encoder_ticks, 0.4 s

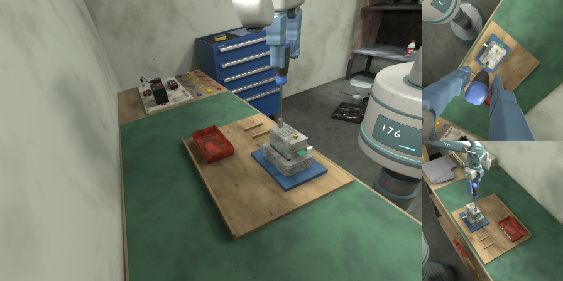R joints 16 16 101 -1 63 60, 516 -141 1161, -1 -1 -100, 97 25 -1, 43. Torso joints 243. Base. Camera 862 238 1317, -29 -77 -57, -87 46 -16
2229,2236,3194,2041,2765,2727,43,243,0,0,2048

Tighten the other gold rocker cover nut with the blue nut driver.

2222,2210,3230,2045,2755,2098,43,243,0,0,2048
